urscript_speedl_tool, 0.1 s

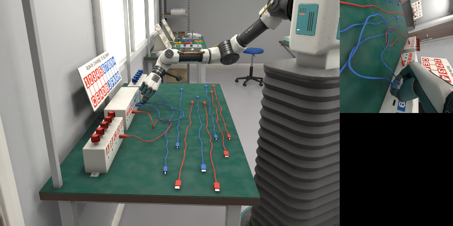R -128 458 1398, -55 84 0, -4 -3 -100, 4, tips 15 33 125, 16 59 126, 7 45 63, -10 43 56, -22 41 51. Base. Camera 507, 0 35 94, 100 1 0

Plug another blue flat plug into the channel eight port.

speedl(in_tool([-0.020, -0.004, 0.009, 0.00, 0.00, 0.00]), a=5)
rq_move(255)
set_thumb([0.000, 0.000, 0.000])
set_index([0.000, 0.000, 0.000])
set_middle([0.000, 0.000, 0.000])
set_ring([0.000, 0.000, 0.000])
set_little([0.000, 0.000, 0.000])
set_base([0.000, 0.000, 0.00])
